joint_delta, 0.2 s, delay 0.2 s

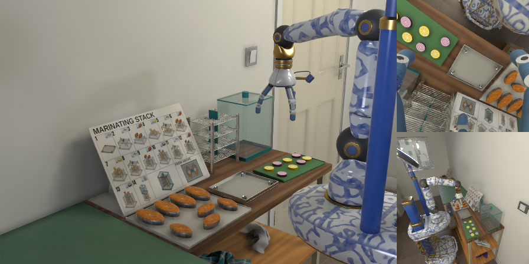R joints -12 -8 -23 113 -4 74 -100, 363 -76 278, 1 0 -100, 0 100 0, 141, tips 0 -79 147, 68 39 147, -68 39 147. Torso joints 502. Base. Camera -463 1278 704, 63 -71 -30, -75 -66 -1

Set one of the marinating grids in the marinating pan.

R507645491364567480464469t500514500i484491500m516491500 B500500500
